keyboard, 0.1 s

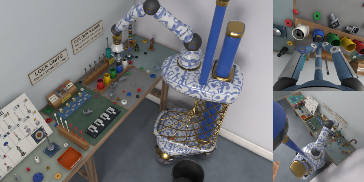R -133 1250 1520, -1 100 0, -76 0 -65, 0, tips 0 -6 147, 6 4 148, -7 4 147. Base. Camera 1376, 0 72 69, 100 0 0

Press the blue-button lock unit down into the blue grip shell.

> f4
